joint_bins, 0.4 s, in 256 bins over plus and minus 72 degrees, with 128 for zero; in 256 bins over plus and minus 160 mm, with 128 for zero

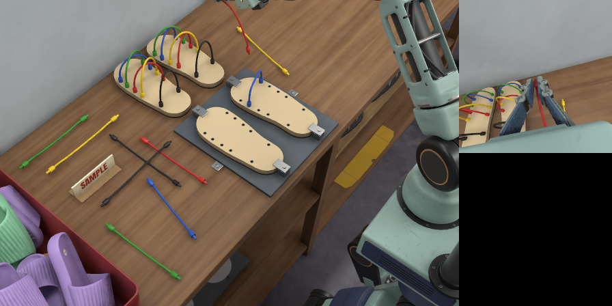R joints 22 45 3 87 -59 -11 -136, 784 -215 187, 81 -9 -58, -6 -100 7, 10. Torso joints 352. Base. Camera -46 761 1191, 38 -46 -80, -77 -63 0

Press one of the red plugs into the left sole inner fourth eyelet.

136 125 168 116 140 205 123 0 128 128 128 128
